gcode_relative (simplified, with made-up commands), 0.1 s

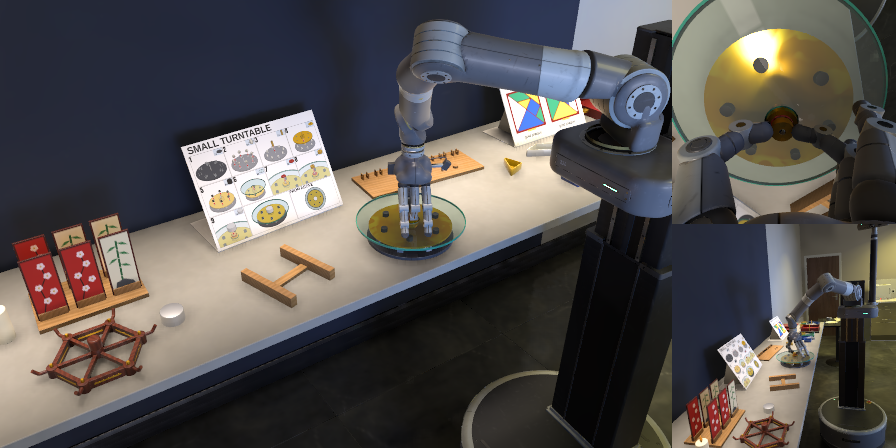R 280 -426 80, 3 5 -100, 41 91 6, 22, tips 0 -26 158, 30 98 175, 0 20 160, -30 102 174. Base. Camera 1101 822 972, -36 -77 -53, -89 45 -4

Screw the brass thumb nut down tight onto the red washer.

G91 G1 X0.0 Y0.0 Z0.0 A-0.1 B0.0 C-1.3 S7.4
